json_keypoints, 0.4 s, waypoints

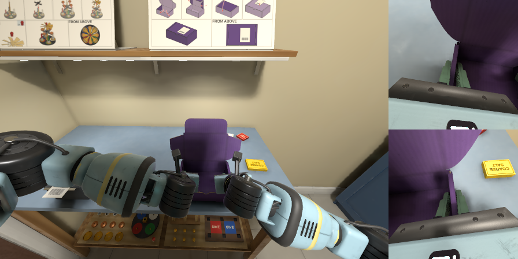R 551 -131 32, 74 -10 -66, 0 -99 14, 17. L 552 49 43, 76 6 -65, -3 -99 -12, 14. Base. Camera 230 0 466, 83 0 -56, 0 -100 0
{"right": {"points": [461.9, -119.7, 111.2, 551.2, -113.2, 29.2, 551.2, -149.5, 34.5]}, "left": {"points": [461.3, 41.6, 121.2, 551.5, 31.6, 40.9, 552.5, 65.4, 45.0]}, "base": [0.0, 0.0, 0.000]}

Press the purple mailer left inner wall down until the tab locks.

{"right": {"points": [462.1, -117.5, 92.7, 554.3, -113.0, 13.9, 553.6, -149.3, 19.7]}, "left": {"points": [465.5, 41.3, 111.2, 555.7, 34.6, 30.8, 556.4, 64.8, 34.9]}}
